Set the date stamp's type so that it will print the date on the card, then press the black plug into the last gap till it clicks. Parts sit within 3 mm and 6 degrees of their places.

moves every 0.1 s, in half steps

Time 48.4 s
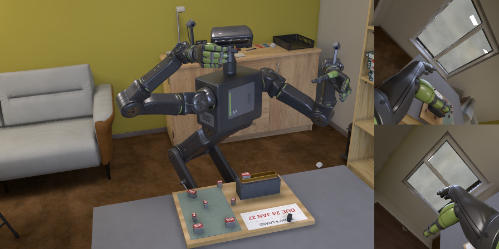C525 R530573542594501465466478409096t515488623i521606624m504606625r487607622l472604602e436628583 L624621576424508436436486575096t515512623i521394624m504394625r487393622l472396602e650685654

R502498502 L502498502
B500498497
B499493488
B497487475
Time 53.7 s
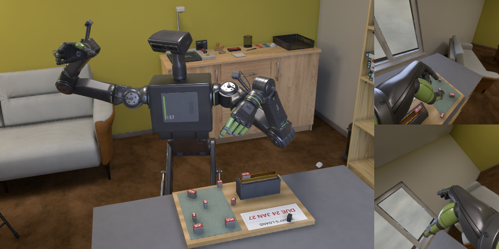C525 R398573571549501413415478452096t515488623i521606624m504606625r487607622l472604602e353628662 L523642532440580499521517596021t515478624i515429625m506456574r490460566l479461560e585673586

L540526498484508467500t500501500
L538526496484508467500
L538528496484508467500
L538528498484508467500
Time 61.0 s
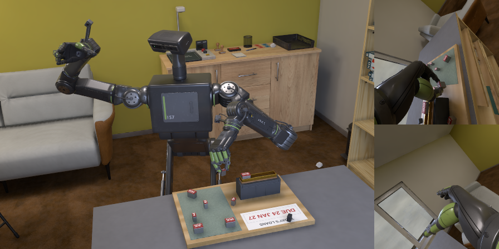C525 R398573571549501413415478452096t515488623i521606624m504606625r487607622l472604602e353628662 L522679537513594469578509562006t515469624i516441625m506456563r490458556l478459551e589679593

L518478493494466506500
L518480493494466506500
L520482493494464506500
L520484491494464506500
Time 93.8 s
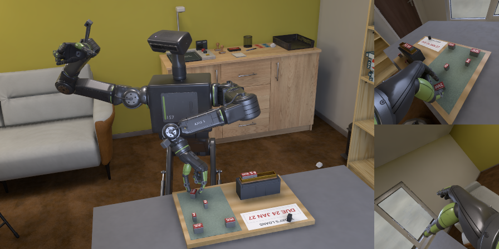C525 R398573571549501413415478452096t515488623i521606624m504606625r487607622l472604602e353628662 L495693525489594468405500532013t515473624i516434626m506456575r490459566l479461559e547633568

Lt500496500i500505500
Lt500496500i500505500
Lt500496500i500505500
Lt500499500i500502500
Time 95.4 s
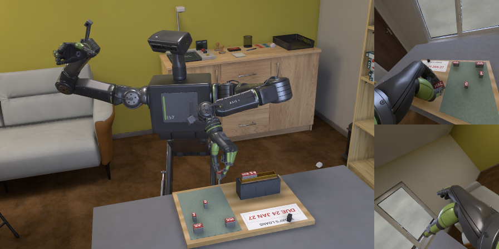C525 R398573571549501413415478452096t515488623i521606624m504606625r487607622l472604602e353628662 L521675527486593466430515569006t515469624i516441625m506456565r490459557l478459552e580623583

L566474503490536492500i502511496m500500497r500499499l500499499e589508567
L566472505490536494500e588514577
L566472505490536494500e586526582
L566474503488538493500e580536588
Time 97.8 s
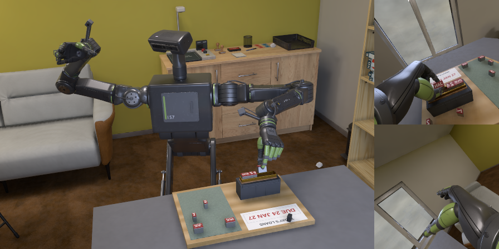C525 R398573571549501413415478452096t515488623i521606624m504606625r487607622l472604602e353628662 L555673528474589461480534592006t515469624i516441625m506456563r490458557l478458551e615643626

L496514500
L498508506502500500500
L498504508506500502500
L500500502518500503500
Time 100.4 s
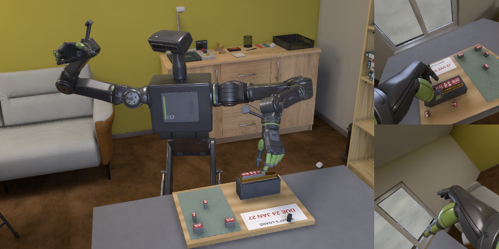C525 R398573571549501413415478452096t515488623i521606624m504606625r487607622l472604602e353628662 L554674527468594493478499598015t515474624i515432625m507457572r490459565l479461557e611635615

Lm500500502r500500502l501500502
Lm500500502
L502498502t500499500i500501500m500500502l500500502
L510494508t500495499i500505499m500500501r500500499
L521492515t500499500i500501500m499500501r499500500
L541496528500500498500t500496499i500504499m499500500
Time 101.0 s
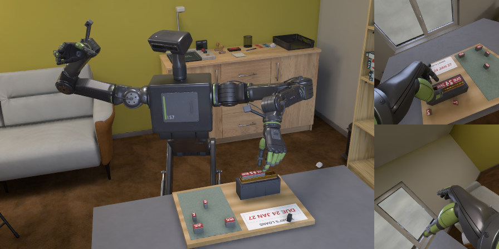C525 R398573571549501413415478452096t515488623i521606624m504606625r487607622l472604602e353628662 L556673528468594493478499598011t515472624i515435625m506457574r490460566l479461559e612636617

L556504541500502494500t500502500i500499500m500500501
L566518549500502494500t500497500i500503500m500499500
L564534549500502492500t500494499i501506499m500500497r500500497l501499498
L548554536502502492500t501490498i502510498
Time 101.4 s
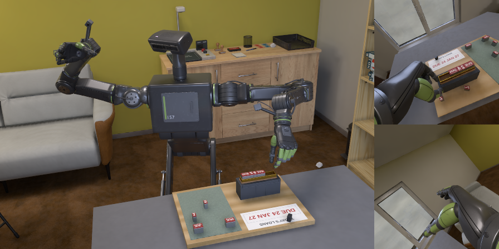C525 R398573571549501413415478452096t515488623i521606624m504606625r487607622l472604602e353628662 L569677538472596494479500598007t515469624i516437625m506456573r490460565l479461559e616645630

L531564522502502494500t500503501i500497501m500500501r500500501l500500501
L516554509l500500502
L504538502i498493501
L500520500i499498500m500500501
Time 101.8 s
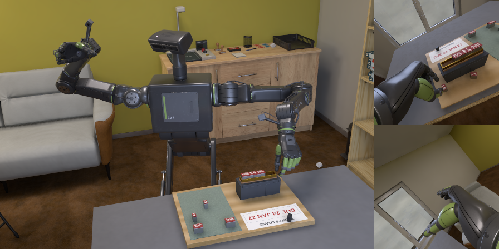C525 R398573571549501413415478452096t515488623i521606624m504606625r487607622l472604602e353628662 L574689542474596495480500598011t515471624i516435625m506456574r490460566l479461560e617649636

hold
hold
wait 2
L498508500
L496520502
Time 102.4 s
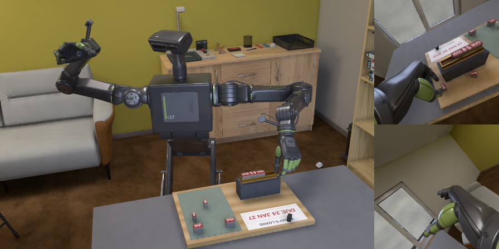C525 R398573571549501413415478452096t515488623i521606624m504606625r487607622l472604602e353628662 L574690542474597495480500598012t515472625i515435625m506457574r490460566l479461560e617649636

L494524502
L492520500
hold
hold
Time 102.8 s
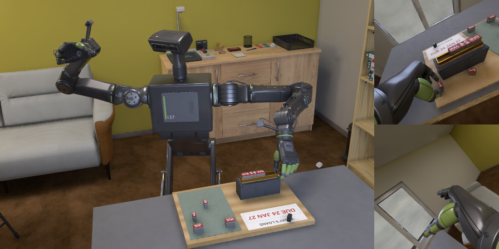C525 R398573571549501413415478452096t515488623i521606624m504606625r487607622l472604602e353628662 L573694542474597495480500598012t515472625i515435625m506457574r490460566l479461560e617649636

L500500498
hold
Lt500494500i500505500
L500498500
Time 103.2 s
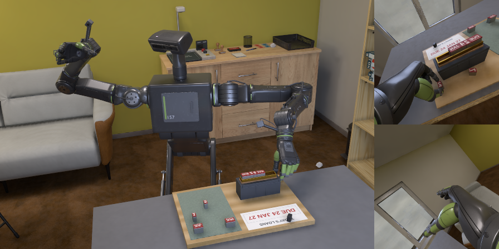C525 R398573571549501413415478452096t515488623i521606624m504606625r487607622l472604602e353628662 L573695542474597495480500598008t515469625i515437625m506457574r490460566l479461560e617649636

Lt500494500i501505500
Lt500498499i500502499
Lt500494498i501506498m500500499r500500499l500500499
Lt501490497i502510497m500500497r500500497l500500497
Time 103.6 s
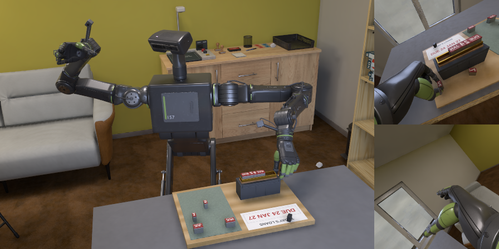C525 R398573571549501413415478452096t515488623i521606624m504606625r487607622l472604602e353628662 L573694542474597495480500598005t515468624i516438625m506456574r490460566l478461559e617649636

Lt501488496i502511496l501500497
Li501511497m500500497r500500497
Lm500500497r500500497l501499498
Lm500500497l501499498
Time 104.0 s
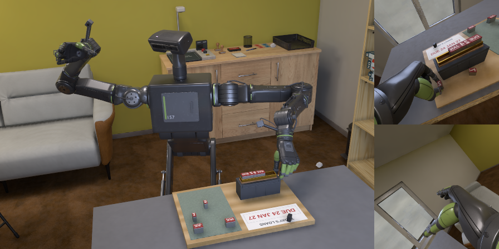C525 R398573571549501413415478452096t515488623i521606624m504606625r487607622l472604602e353628662 L573694542474597495480500598004t515467624i515439625m506456570r490460562l479460556e617649636

Lt501489497m500500497r500500497l500500498
L500496500m500500497l500500498
L502484502m500500497r500499497l500500498
L506468504498500500500
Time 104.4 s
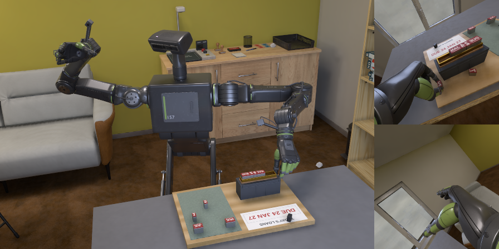C525 R398573571549501413415478452096t515488623i521606624m504606625r487607622l472604602e353628662 L573692542474596495480500598005t515467624i515439625m507456566r490459559l478460553e617649636

L510446504490500497500m500500497r500499498l500499498
L508426504480500495500
L490420492472500495500
L471428475468500494500m500499499r500499499l500499499
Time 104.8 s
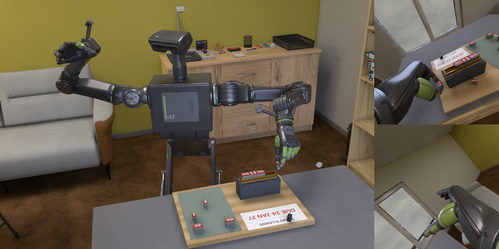C525 R398573571549501413415478452096t515488623i521606624m504606625r487607622l472604602e353628662 L573677541478595479480517597005t515467624i515439625m507456564r490459557l478459552e618650640

L454450458468500494500
L444472451472498495500
L452488458482500497500
L467496472492500500500
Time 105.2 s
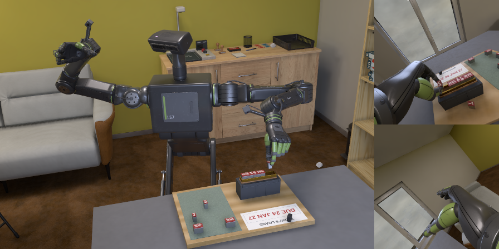C525 R398573571549501413415478452096t515488623i521606624m504606625r487607622l472604602e353628662 L563671531481591463481533592005t515467624i515439625m507455563r490458556l478458551e617646631

L485498485
L496500496498500500500
hold
hold
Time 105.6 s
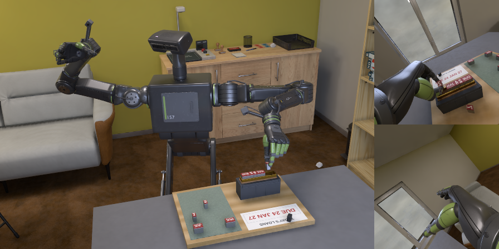C525 R398573571549501413415478452096t515488623i521606624m504606625r487607622l472604602e353628662 L562671530481590462481535592005t515467624i515439625m507455563r490458556l478458551e616645629

hold
L498512502500496502500
L496522504498492504500
L498522504
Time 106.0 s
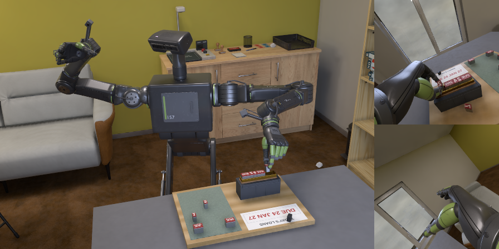C525 R398573571549501413415478452096t515488623i521606624m504606625r487607622l472604602e353628662 L561674531481590460477535591005t515467624i515439625m507455563r490458556l478458551e616645629

L500516502
L498508504502500500500
L498502506506500500500
L500500502518500503500
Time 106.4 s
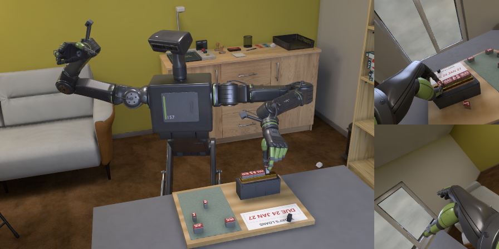C525 R398573571549501413415478452096t515488623i521606624m504606625r487607622l472604602e353628662 L561676532480591463477532592005t515466624i515438626m507455563r490458556l478458551e616646629

L500500496528500505500
L498504492532500506500
L499508490530500506500
L497510490526500505500
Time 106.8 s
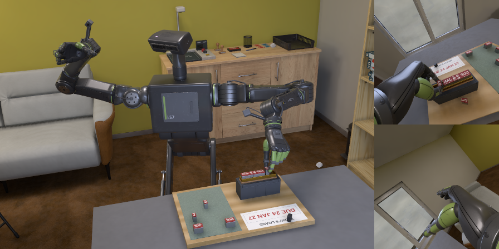C525 R398573571549501413415478452096t515488623i521606624m504606625r487607622l472604602e353628662 L561677530476596483475511596004t515466624i515438626m507455563r490458556l478458551e614642623

L495510490522500503500t501492498i502513496r500499499
L496506492516500503500
L500504494508500502500
Lt501490497
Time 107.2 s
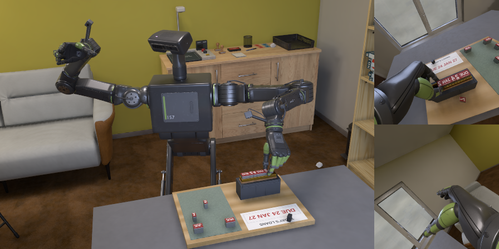C525 R398573571549501413415478452096t515488623i521606624m504606625r487607622l472604602e353628662 L561679529474596492475502597005t515467625i515439625m507455563r490457556l478458551e613640618

L500500500
L500500500
hold
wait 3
L500502500
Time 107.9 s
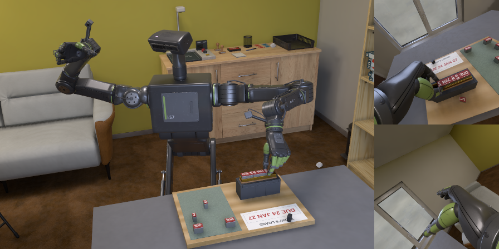C525 R398573571549501413415478452096t515488623i521606624m504606625r487607622l472604602e353628662 L561679529474596492475502597005t515467624i515439625m507455563r490457556l478458551e613640618

hold
hold
L500500500t501491498i501508498
L500498500t500497499i500503499
Lt500501500i500499500
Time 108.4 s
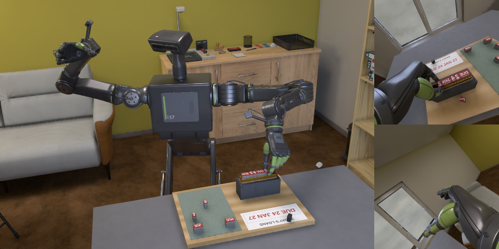C525 R398573571549501413415478452096t515488623i521606624m504606625r487607622l472604602e353628662 L561679529474596492475502597006t515468625i515438625m507455563r490457556l478458551e613640618

L500496500t500503500i500497500
L500488500t500505500i500495500
L500482500t500506500i500494500m500502503r500502504l501502504
L500480500t500504500i500496500m500503505r500501504l500501503
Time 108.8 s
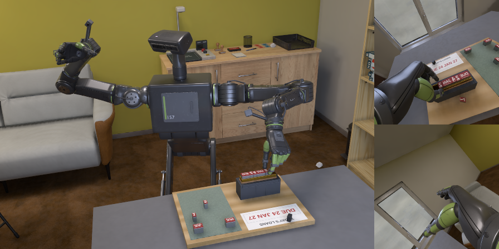C525 R398573571549501413415478452096t515488623i521606624m504606625r487607622l472604602e353628662 L561676529474596492475502597014t515474625i515433625m507456565r490458558l478459553e613640618

L500482500m500501509r500502507l501502505
L500488498l500501503
Lm500500503r500500503l500500503
Lm500500502r500500502l500500503
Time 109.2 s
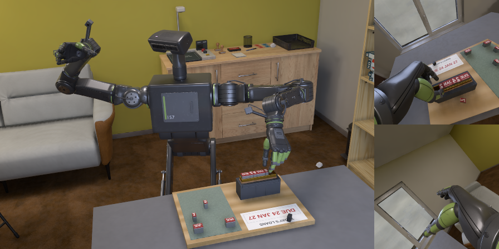C525 R398573571549501413415478452096t515488623i521606624m504606625r487607622l472604602e353628662 L561675529474596492475502597015t515475625i515432625m507457572r490459563l478460557e612639618

Lr500500502l500500502
L498498502t500499500m499499502r500501502l501501502
L492496508502504498500t500494499i500505499m499499501r500500501
L485492511502510496500t500498500i499503500r500500501
L481492513500520494500t500496499i500504499
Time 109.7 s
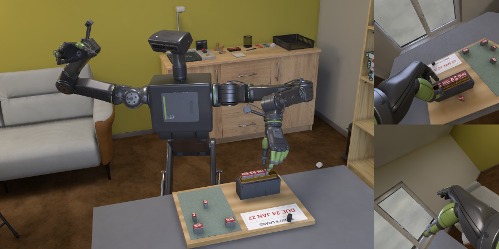C525 R398573571549501413415478452096t515488623i521606624m504606625r487607622l472604602e353628662 L559674530475597493478501598011t515471624i515434625m506457574r490460566l479461559e612639618

L483496513500530492500t500501500i500499500
L485498511501534490500i500499500
L488496507501536490500e498492498
L488496507501536490500e498490498
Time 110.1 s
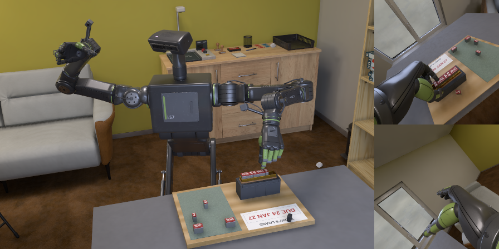C525 R398573571549501413415478452096t515488623i521606624m504606625r487607622l472604602e353628662 L556673533481598499503501600012t515472624i515434625m506457574r490460566l479461560e612638618

L488498509499536490500
L488498509499536490500
L488498507499536490500
L488500507497536490500
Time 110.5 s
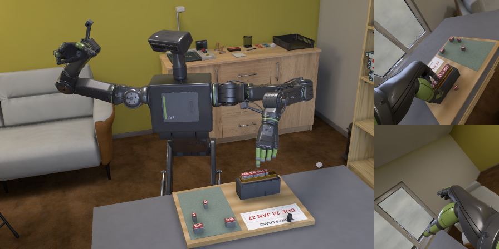C525 R398573571549501413415478452096t515488623i521606624m504606625r487607622l472604602e353628662 L553673535489599502530501595012t515472624i515434625m506457574r490460566l479461560e612638617

L488500509495536490500
L490500509495536490500
L490504509495536490500
L490506507494536492500
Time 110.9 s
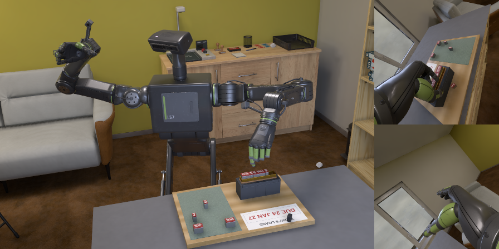C525 R398573571549501413415478452096t515488623i521606624m504606625r487607622l472604602e353628662 L551673537497600500554501584012t515472624i515434625m506457574r490460566l479461560e611638616

L490506507494536492500
L492508508492536492500
L492510508492536492500
L494510508492536494500
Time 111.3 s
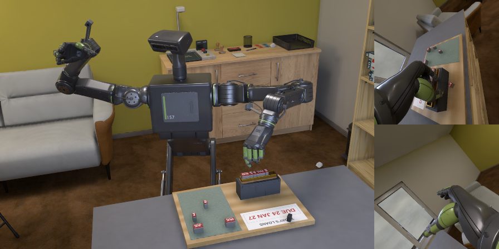C525 R398573571549501413415478452096t515488623i521606624m504606625r487607622l472604602e353628662 L549675538503600495575501566012t515472624i515434625m506457574r490460566l479461560e611639615

L494510506492536494500e498500496
L496512506492536494500e498500496
L496510506490536496500e500500500
L496512506490536496500
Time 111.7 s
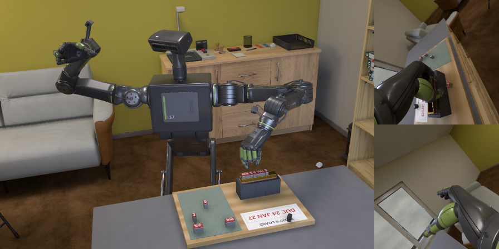C525 R398573571549501413415478452096t515488623i521606624m504606625r487607622l472604602e353628662 L548678539505599488590501543012t515472624i515434625m506457574r490460566l479461560e611639614

L498512504490536496500
L498514504490536497500
L500514504490536497500
L500512504490536497500
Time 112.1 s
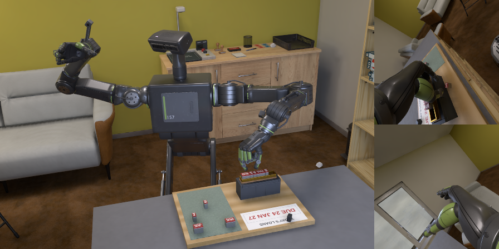C525 R398573571549501413415478452096t515488623i521606624m504606625r487607622l472604602e353628662 L548681540503598479599501517012t515472624i515434625m506457574r490460566l479461560e611641613

L500512502490536499500
L500514502488536499500
L500516502488536499500
L500518502490534499500
